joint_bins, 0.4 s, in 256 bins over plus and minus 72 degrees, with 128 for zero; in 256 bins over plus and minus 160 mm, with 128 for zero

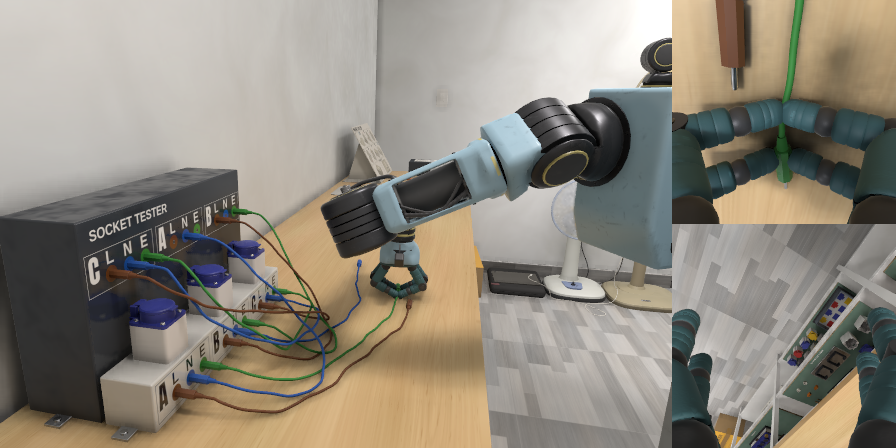R joints 146 68 -120 127 118 -97 -35, 346 -250 276, 0 0 -100, 0 100 0, 112, tips 19 -66 131, 19 66 131, -19 66 131, -19 -66 131. L joints 35 60 -51 110 63 -89 -74, 417 287 -8, -1 2 -100, 43 90 1, 0, tips 19 5 109, 19 -7 109, -19 -11 108, -19 10 108. Torso joints 665. Base. Camera -477 690 416, 93 -27 -26, -28 -96 0

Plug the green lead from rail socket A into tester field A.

128 128 128 128 128 128 128 255 128 128 128 128 128 128 128 128 128 128 128 128 133 133 135 136 138 118 137 0 128 128 128 128 128 128 128 128 128 128 128 128 128 128 128 128
